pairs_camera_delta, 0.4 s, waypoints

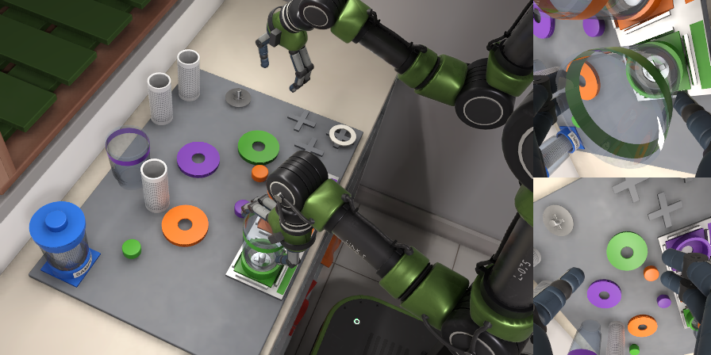R 31 -226 1294, -9 59 80, 75 57 -34, 72, tips 0 -45 145, 12 44 146, -12 44 147. L -1 108 1144, -38 19 91, 50 86 3, 93, tips 0 56 145, 12 -55 146, -12 -54 146. Base. Camera 1918, 9 -59 -80

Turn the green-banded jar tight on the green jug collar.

R: position x=+0 y=+0 z=+0 grip=+1 thumb thumb_x=+0 thumb_y=+0 thumb_z=+0 index index_x=+0 index_y=+0 index_z=+0 middle middle_x=+0 middle_y=+1 middle_z=+0 | L: position x=-2 y=+1 z=+2 rotation rx=-5.1 ry=+35.0 rz=+48.2 grip=-15 thumb thumb_x=+0 thumb_y=-33 thumb_z=-3 index index_x=+0 index_y=+23 index_z=+0 middle middle_x=+0 middle_y=+21 middle_z=+0 | base forward=+0 left=+0 turn_left=+0.0
